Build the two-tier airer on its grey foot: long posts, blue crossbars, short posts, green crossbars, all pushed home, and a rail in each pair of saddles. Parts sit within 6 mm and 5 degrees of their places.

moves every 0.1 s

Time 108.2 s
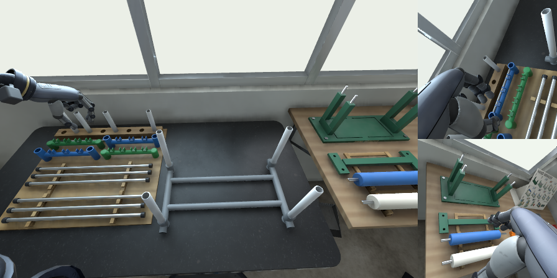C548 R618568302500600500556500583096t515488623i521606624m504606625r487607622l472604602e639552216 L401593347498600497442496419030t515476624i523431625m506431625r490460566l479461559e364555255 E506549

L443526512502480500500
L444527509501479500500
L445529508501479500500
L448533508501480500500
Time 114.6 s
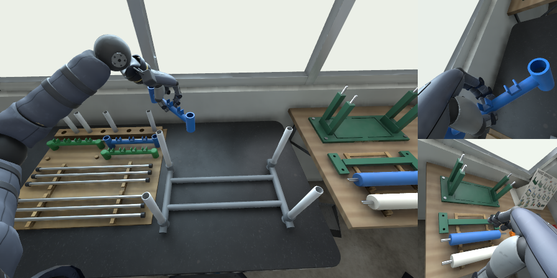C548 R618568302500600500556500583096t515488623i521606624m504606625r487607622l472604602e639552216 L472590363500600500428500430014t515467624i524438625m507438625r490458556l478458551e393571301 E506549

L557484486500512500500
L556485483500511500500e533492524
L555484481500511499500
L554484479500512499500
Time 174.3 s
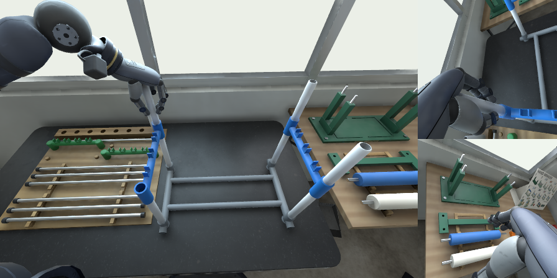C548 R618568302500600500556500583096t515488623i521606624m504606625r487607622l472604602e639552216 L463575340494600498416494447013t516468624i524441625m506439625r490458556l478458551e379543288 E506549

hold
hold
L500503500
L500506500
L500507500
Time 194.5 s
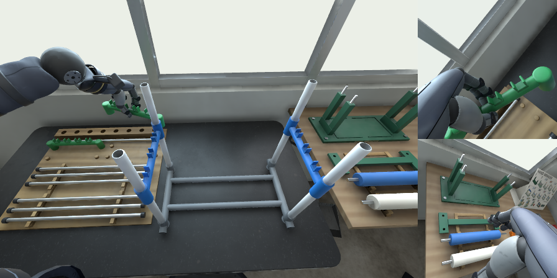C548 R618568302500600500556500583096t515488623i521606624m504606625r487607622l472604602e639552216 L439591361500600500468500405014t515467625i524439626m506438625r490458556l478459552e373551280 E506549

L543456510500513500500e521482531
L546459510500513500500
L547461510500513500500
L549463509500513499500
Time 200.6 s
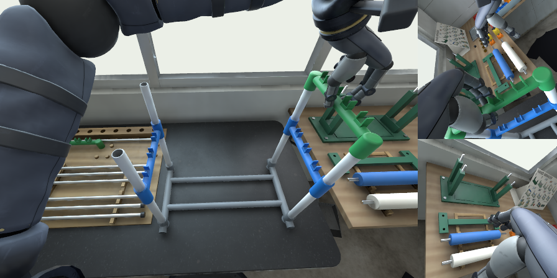C548 R618568302500600500556500583096t515488623i521606624m504606625r487607622l472604602e639552216 L564553320502600500400502494014t515468625i524439626m507438625r490458556l478459552e460516312 E506549

L500496500t500502500i500497500m500497500
L500493500t500503499i500496499m500496499
L500489499t500505500i500495500m500495500r500501502l500501502
L500482499t500504500m500497500l500501504e502491495
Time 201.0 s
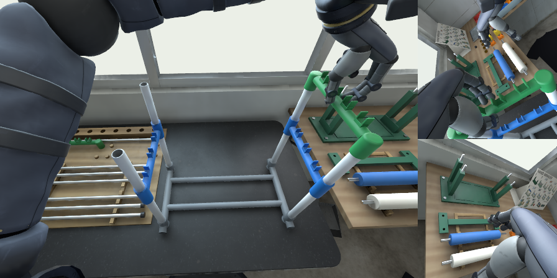C548 R618568302500600500556500583096t515488623i521606624m504606625r487607622l472604602e639552216 L564550320502600500400502494023t514472624i524434626m507434625r490458557l478459552e461515312 E506549

L498476501500499500500i500498500r500501506l500501503e502488494
L489469507500496500500t501500500r500501504l501502503e495487494
L477468515500493500500l501502503e484486494
L461479525500490500500r500500502e468491499
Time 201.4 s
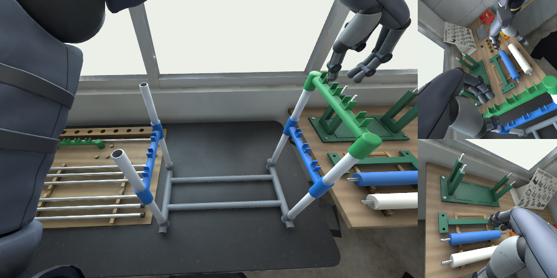C548 R618568302500600500556501583096t515488623i521606624m504606625r487607622l472604602e639552216 L559538323502600500401502488027t515474625i524432626m507432625r490460562l479461556e458510309 E506549

L449495532500488500500r500500502e456498504
L444508536499488500500r500500502l500500502e451504505
L445515536499488500500r500500502e452508503
L447518535500489501500r500500502e455511501
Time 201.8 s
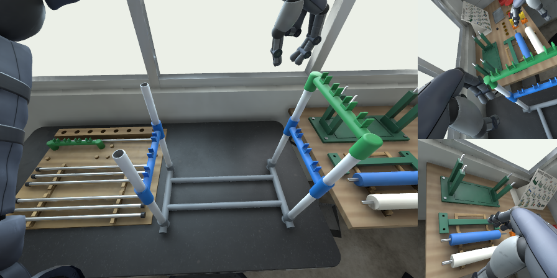C548 R618568302500600500556500583096t515488623i521606624m504606625r487607622l472604602e639552216 L539539336502600500404502472026t515474625i524432626m507432625r490460564l478462558e438511310 E506549

L448520534500489501500r500500502l500499501e458512499
L448522533500488501500e459513497
L447522533500488500500e462514496
L446523532500488500500l501500500e463515494
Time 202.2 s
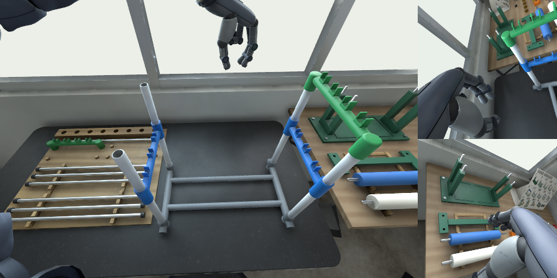C548 R618568302500600500556500583096t515488623i521606624m504606625r487607622l472604602e639552216 L513549352502600500411502454026t515474625i524432626m507432625r490460566l478461560e419517309 E506549

L446524530500488501500e465515492
L445524527500488501500e466515490
L444524525500488500500e467515488
L443524522500488500500
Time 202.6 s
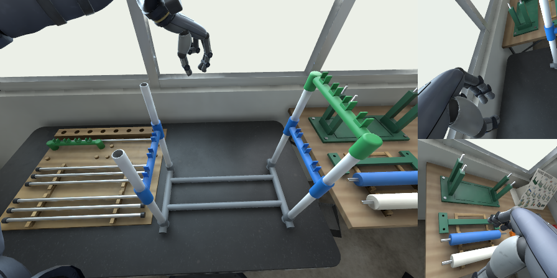C548 R618568302500600500556500583096t515488623i521606624m504606625r487607622l472604602e639552216 L491558363501600500420501440026t515474625i524432626m507432625r490460566l479461560e404524305 E506549

L442524520500488501500
L441524517500489501500
L441525515500489501500e471516481
L440524512500488500500e473513479
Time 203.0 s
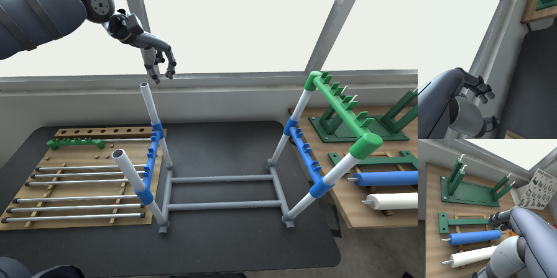C548 R618568302500600500556500583096t515488623i521606624m504606625r487607622l472604602e639552216 L462571372501600500433501425026t515474625i524432626m507432625r490460566l479461560e391531298 E506549

L440524509500488500500e474514478
L439524506500488501500e476515478
L439524504500488501500e478514477
L439524502500488500500e479514475
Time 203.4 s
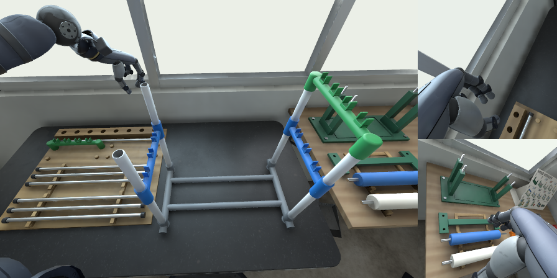C548 R618568302500600500556500583096t515488623i521606624m504606625r487607622l472604602e639552216 L439580375500600500446500416026t515474625i524432626m507432625r490460566l479461560e380538288 E506549

L439524499500488500500
L438523496500488501500
L438524495500488501500
L439524494500488500500
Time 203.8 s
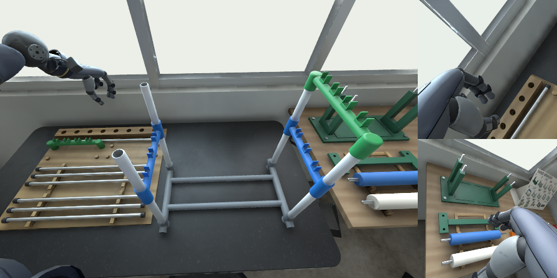C548 R618568302500600500556500583096t515488623i521606624m504606625r487607622l472604602e639552216 L408592374500600500465500406026t515474625i524432626m507432625r490460566l479461560e372545277 E506549

L440526494500489500500
L440527494500489501500
L441529494500488501500e494507485
L443532494500488500500e496505490
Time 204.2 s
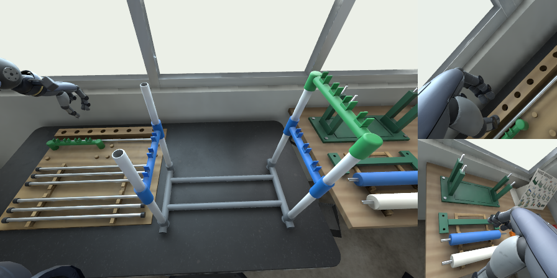C548 R618568302500600500556500583096t515488623i521606624m504606625r487607622l472604602e639552216 L385602371500600500480500402026t515474625i524432626m507432625r490460566l479461560e368549269 E506549

L447535494500488500500
L453537495500489501500
L462538496500490501500
L475536498500492500500
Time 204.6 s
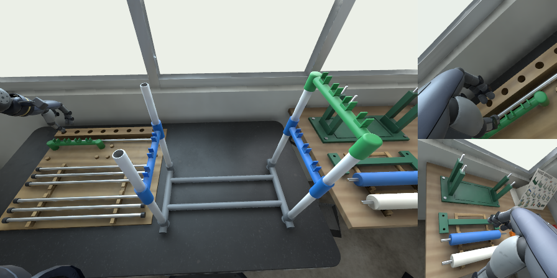C548 R618568302500600500556500583096t515488623i521606624m504606625r487607622l472604602e639552216 L361620368500600500499500400026t515474625i524432626m507432625r490460566l479461560e368553268 E506549

L486532499500494500500
L495525500500496501500
L499518500
L500509500
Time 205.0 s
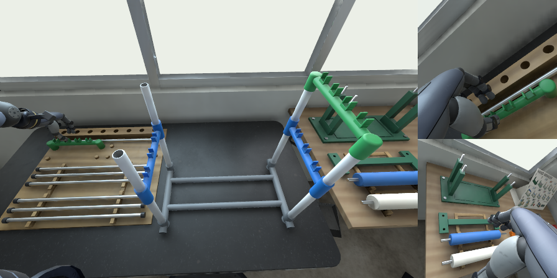C548 R618568302500600500556500583096t515488623i521606624m504606625r487607622l472604602e639552216 L358632368500600499505499400026t515474625i524432626m507432625r490460566l479461560e369555271 E506549

hold
hold
L501508500
L501516500500501499500
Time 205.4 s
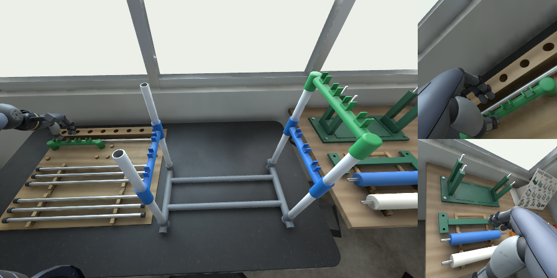C548 R618568302500600500556500583096t515488623i521606624m504606625r487607622l472604602e639552216 L357634368500600500505500400026t515474625i524432626m507432625r490460566l479461560e369556272 E506549

L501518500
L500516500
L500513500
L500510500e502502506
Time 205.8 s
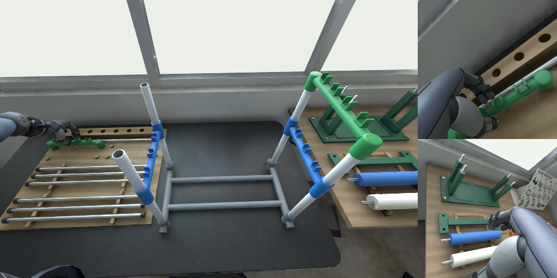C548 R618568302500600500556500583096t515488623i521606624m504606625r487607622l472604602e639552216 L358641368501600500504500400026t515474625i524432626m507432625r490460566l479461560e370559274 E506549

L500507500e502500503
L500504500e501500502
hold
hold
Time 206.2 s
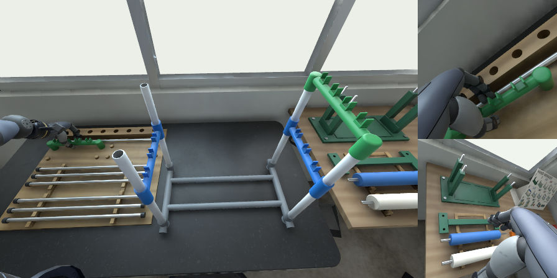C548 R618568302500600500556500583096t515488623i521606624m504606625r487607622l472604602e639552216 L358643368501600500504500400026t515474625i524432626m507432625r490460566l479461560e371559275 E506549

L500500500
hold
Lt500495500i500505500m500504500
Lt500494500i500506500m500505500
Lt500494500i500506500m500505500
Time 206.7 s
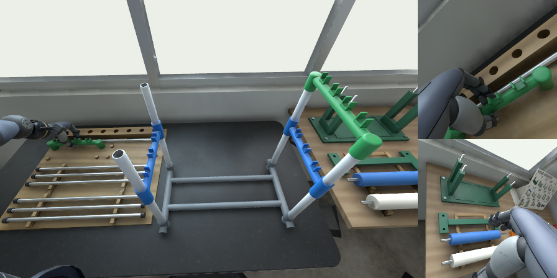C548 R618568302500600500556500583096t515488623i521606624m504606625r487607622l472604602e639552216 L358643368501600500504500400018t515470625i524437626m507436625r490460566l479461560e371559275 E506549

Lt500494500i500506500m500505500
Lt500500499i500502500m500505500
Lt500496499i499503499m500501499
Lt501490497i499505498m499503498r500500498l500500499
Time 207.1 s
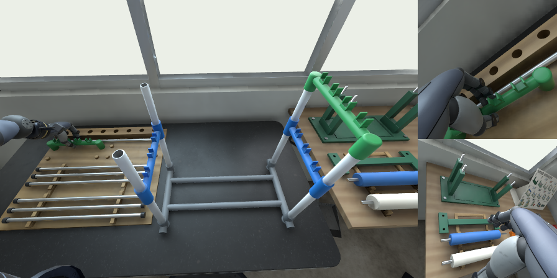C548 R618568302500600500556500583096t515488623i521606624m504606625r487607622l472604602e639552216 L358643368501600500504500400016t515470625i524439626m507439625r490460566l479461560e371559275 E506549

Lt501483495i499507497m499504497r500500497l500500497
L500499500t501483495m499506498l501500497
L500496500i498508497r500500497
L500492500m500506498r500500497l501499497
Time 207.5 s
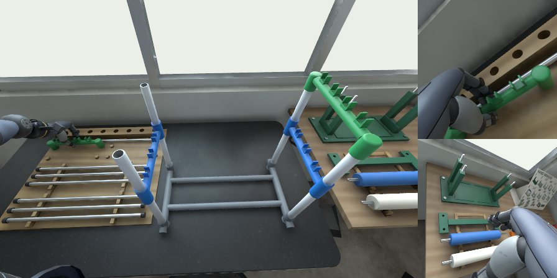C548 R618568302500600500556500583096t515488623i521606624m504606625r487607622l472604602e639552216 L358642368500600500504500400014t515468624i524439625m506438625r490460563l479461556e371559275 E506549

L500486500
L501479500500501500500t502485495r500500497
L504469499500505500500r500499497l500500498
L509461498500509500500
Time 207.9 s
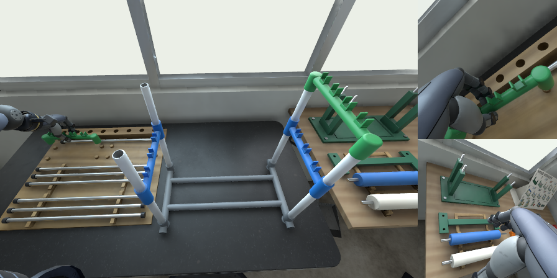C548 R618568302500600500556500583096t515488623i521606624m504606625r487607622l472604602e639552216 L359632368500600500499500400014t515467624i523439625m506438625r490460559l479460553e369556271 E506549

L518454497500513500500
L527451495500515500500r500499498l500499498
L534452494500516500500
L539455493500516500500
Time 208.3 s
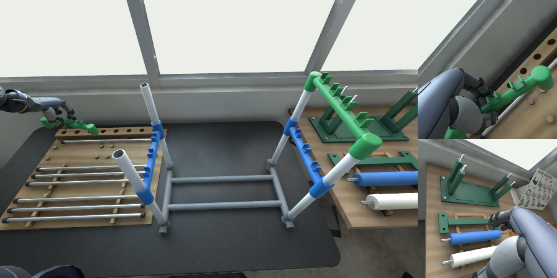C548 R618568302500600500556500583096t515488623i521606624m504606625r487607622l472604602e639552216 L371611366500600500477500403014t515467624i523439625m506438625r490459557l479459551e367553265 E506549

L543457492500516500500m500507497r499499499l500499499
L545459492500517499500
L547461491499517499500
L548463490499516500500e503491505
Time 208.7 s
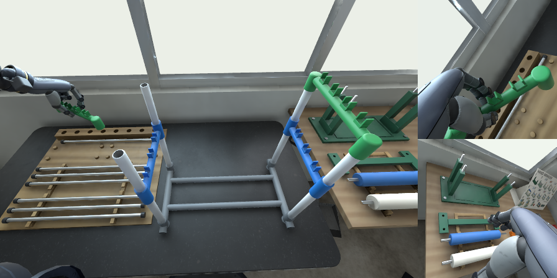C548 R618568302500600500556500583096t515488623i521606624m504606625r487607622l472604602e639552216 L391593362500600500453500412014t515467624i523439625m507438625r490458556l478458551e367551264 E506549

L547463489500516500500e503488507
L546462487500516499500
L545462484499516499500
L544462482499516499500
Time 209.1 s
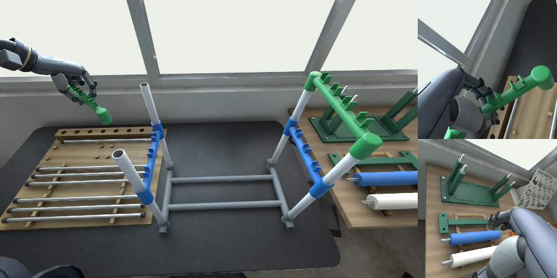C548 R618568302500600500556500583096t515488623i521606624m504606625r487607622l472604602e639552216 L411577356500600500433500425014t515467624i523439625m507438625r490458556l478458551e368546266 E506549

L543462480500516500500
L542462478500516500500
L541462476499516500500
L539462474499516499500
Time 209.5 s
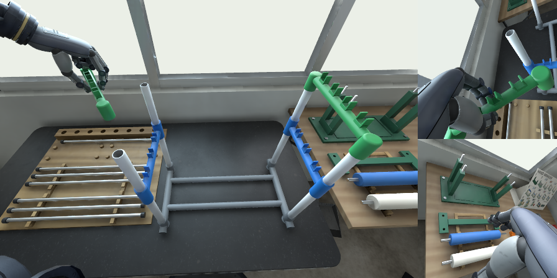C548 R618568302500600500556500583096t515488623i521606624m504606625r487607622l472604602e639552216 L429560346499600500417500444014t515467624i523439625m507438625r490458556l478458551e370541271 E506549

L538463471500516499500e508483510
L537463470500516500500e509479509
L536463468499516500500
L536465467499516499500
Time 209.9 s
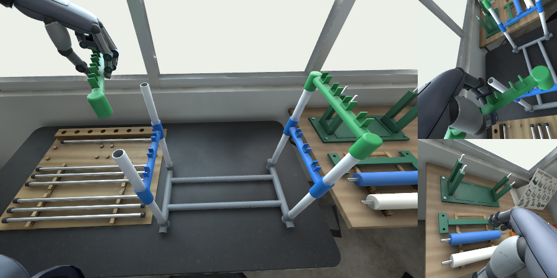C548 R618568302500600500556500583096t515488623i521606624m504606625r487607622l472604602e639552216 L444546334499600500407500463014t515467624i523439625m507438625r490458556l478458551e374533276 E506549

L536469466500516499500
L536475467500515500500
L533488469499513500500
L528502474499512500500
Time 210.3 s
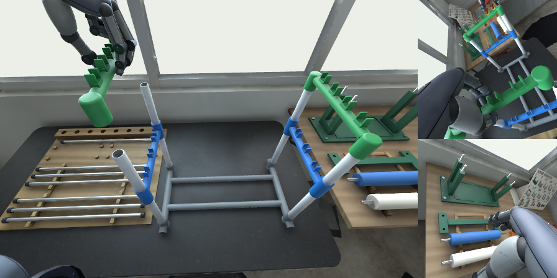C548 R618568302500600500556500583096t515488623i521606624m504606625r487607622l472604602e639552216 L461536318499600500401499487014t515467624i523439625m507438625r490458556l478458551e379526281 E506549

L517516484499509499500e501501502
L507523493500507499500
L501521498
L500515500
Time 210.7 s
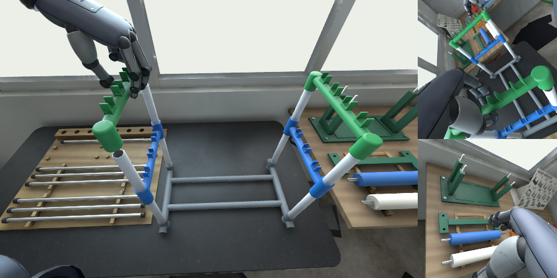C548 R618568302500600500556500583096t515488623i521606624m504606625r487607622l472604602e639552216 L464544315500600500400500496014t515467624i523439625m507438625r490458556l478458551e379528281 E506549

L500508500
hold
hold
hold
L498502500
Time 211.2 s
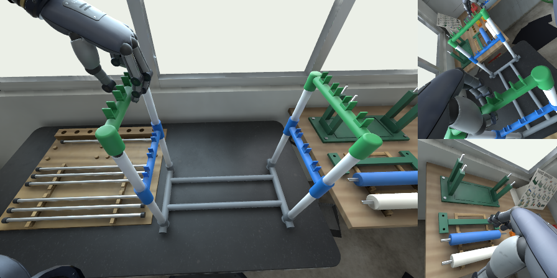C548 R618568302500600500556500583096t515488623i521606624m504606625r487607622l472604602e639552216 L464546315500600500400500495014t515467624i523439625m507438625r490458556l478458551e378530281 E506549

L498504499501500499500
L499504499t501486496i500508498m499507497r500499499
L499502500
L499502500
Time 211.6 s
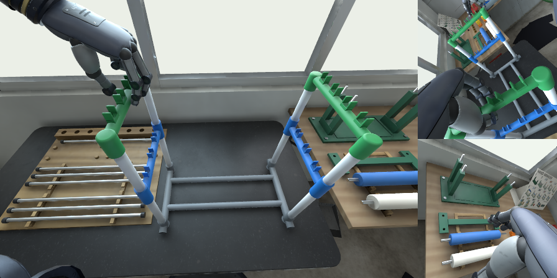C548 R618568302500600500556500583096t515488623i521606624m504606625r487607622l472604602e639552216 L464547315501600501400501495014t515468624i525439626m506438625r490457556l478458551e377531280 E506549

L500503500
L500503500
L500503500
L500503500
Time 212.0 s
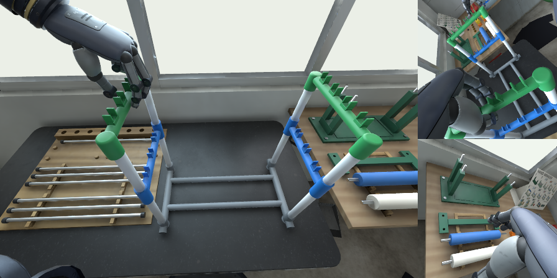C548 R618568302500600500556500583096t515488623i521606624m504606625r487607622l472604602e639552216 L464549315501600501400501495014t515468624i525439626m506439625r490457556l478458551e377531280 E506549

L500503500
L500503500
hold
L500503500500500500500
hold
L500502500
L500499500
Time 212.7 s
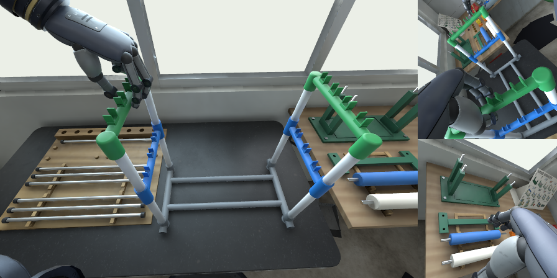C548 R618568302500600500556500583096t515488623i521606624m504606625r487607622l472604602e639552216 L464549315501600501400501495014t515468624i525440626m506439625r490457556l478458551e376532280 E506549

L500495500
L500493500
L500492500
L500495499
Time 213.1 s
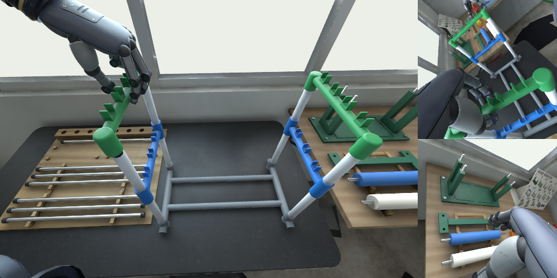C548 R618568302500600500556500583096t515488623i521606624m504606625r487607622l472604602e639552216 L464546315501600501400501495014t515468625i525440626m506439625r490457556l478458551e377531280 E506549

Lt502485495i498507498
hold
hold
L500501500499498501500
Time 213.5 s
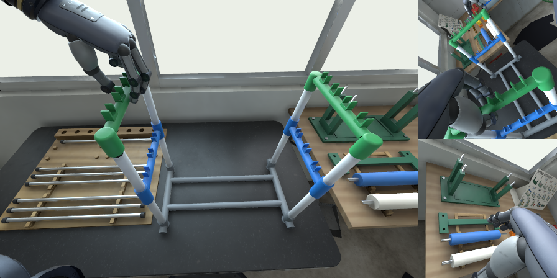C548 R618568302500600500556500583096t515488623i521606624m504606625r487607622l472604602e639552216 L464546315501600501400501495014t515468624i524439626m506439625r490457556l478458551e377531280 E506549

L500503500499497501500
L500503500499498501500
L500503500
L500503500
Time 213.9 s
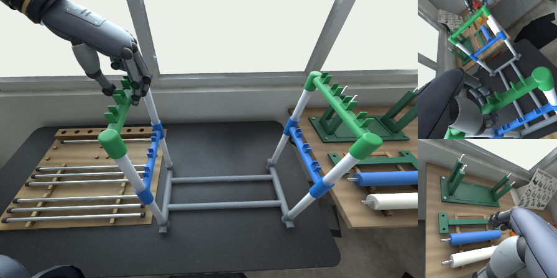C548 R618568302500600500556500583096t515488623i521606624m504606625r487607622l472604602e639552216 L464547315500600500400500492014t515468624i524439626m506439625r490457556l478458551e377531280 E506549

L500503500
L500502500
L500503500
L500503500
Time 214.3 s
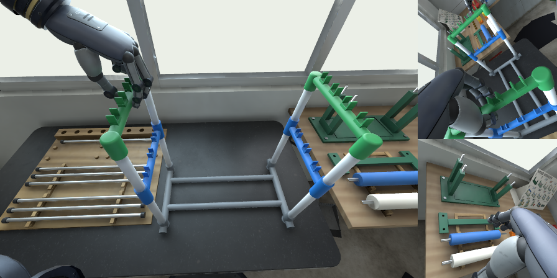C548 R618568302500600500556500583096t515488623i521606624m504606625r487607622l472604602e639552216 L464549315500600500400500492014t515468624i524439626m506439625r490457556l478458551e377531280 E506549

L500503500
hold
hold
L500499500
L500495500
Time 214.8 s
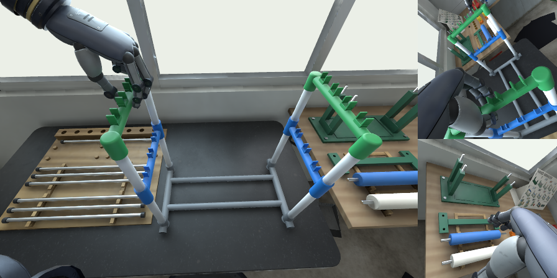C548 R618568302500600500556500583096t515488623i521606624m504606625r487607622l472604602e639552216 L464549315500600500400500492014t515468624i524439626m506439625r490457556l478458551e377531280 E506549

L500493500e501494498
L500492500
hold
hold
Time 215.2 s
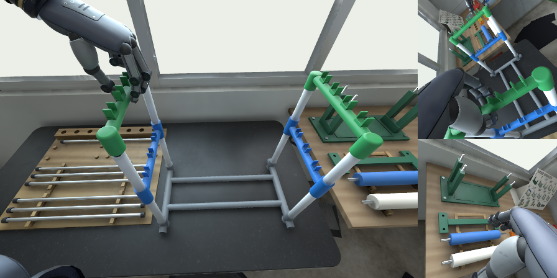C548 R618568302500600500556500583096t515488623i521606624m504606625r487607622l472604602e639552216 L464546315500600500400500492014t515468624i524439626m506439625r490457556l478458551e377529280 E506549

hold
hold
hold
L499501500500501499500
L499503500499503497500
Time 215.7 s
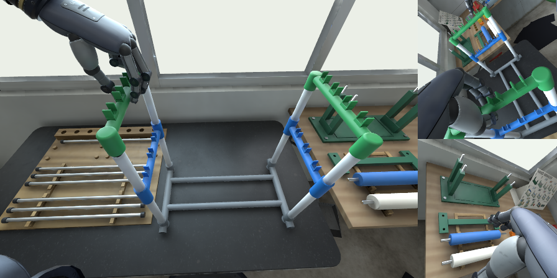C548 R618568302500600500556500583096t515488623i521606624m504606625r487607622l472604602e639552216 L464546315501600499400501493014t515468624i524439626m506439625r490457556l478458551e377529280 E506549

L499503500
L499503500
L500503500
L501503500
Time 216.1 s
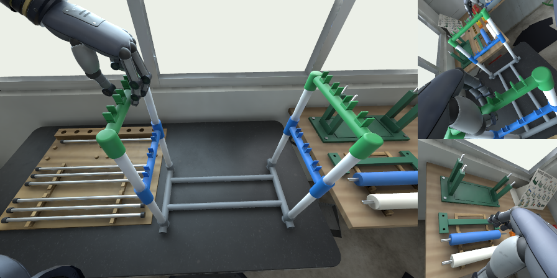C548 R618568302500600500556500583096t515488623i521606624m504606625r487607622l472604602e639552216 L464548315502600499400502495014t515468624i524439626m506439625r490457556l478458551e377531280 E506549

L500503500
L500503500
L500503500
L500502500
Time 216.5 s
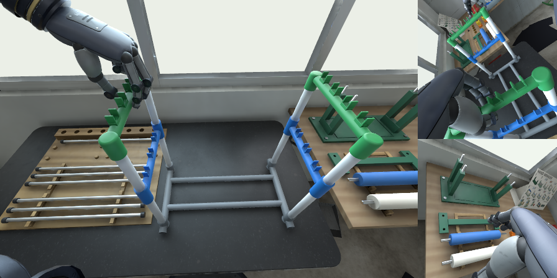C548 R618568302500600500556500583096t515488623i521606624m504606625r487607622l472604602e639552216 L464549315502600499400502495014t515468624i524439626m506439625r490457556l478458551e376531280 E506549

L500501500t502486496i498509497
hold
hold
L500501500
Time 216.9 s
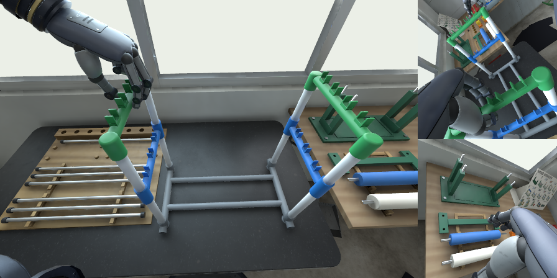C548 R618568302500600500556500583096t515488623i521606624m504606625r487607622l472604602e639552216 L464549315502600499400502495014t515468624i523439626m506439625r490457556l478458551e376532280 E506549

L500503500
L500505500
L500506500
L500506499
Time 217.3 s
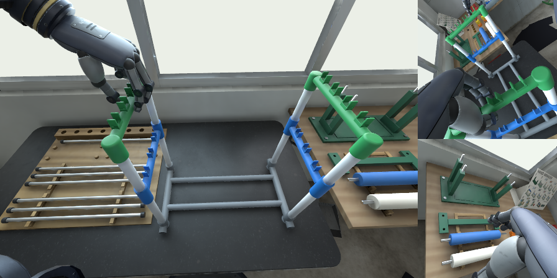C548 R618568302500600500556500583096t515488623i521606624m504606625r487607622l472604602e639552216 L464551315502600499400502495014t515468624i523439626m506439625r490457556l478458551e376533279 E506549

L500505499
L500504500
L499503500
L499502500
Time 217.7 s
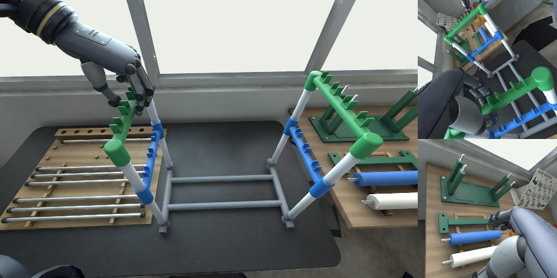C548 R618568302500600500556500583096t515488623i521606624m504606625r487607622l472604602e639552216 L464553315502600499400502495014t515468624i523439626m506439625r490457556l478458551e375533279 E506549

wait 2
L500500500t501493498i500504499m500503499
L500499500t501500500i500501500m500501500
L500498500t500502500i500498500m500498500
L500496500t500502500i499497500m500497500
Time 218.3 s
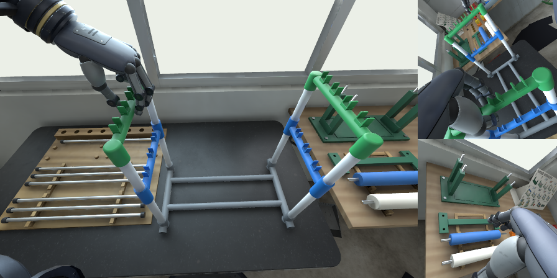C548 R618568302500600500556500583096t515488623i521606624m504606625r487607622l472604602e639552216 L464553315502600499400502495018t515470625i524438626m506438625r490457556l478458551e376533279 E506549

L500493500t500503500i500496500m500496500
L500489500t500504500i500495500m500496500r500501502l500501501
L500484500t500503500r500502506l501502505
L500478500500499500500r500502506l500501504
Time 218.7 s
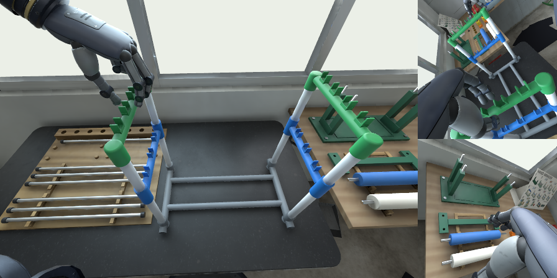C548 R618568302500600500556500583096t515488623i521606624m504606625r487607622l472604602e639552216 L464547315503600499400502495026t515474625i524433626m506433625r490459559l478460553e377532280 E506549

L497469502500495500500r500503504l501502504e505485500
L492466507500490501500r500500504l500501504
L479479519500486501500l501501504
L466499531500483500500r500499504l500499503
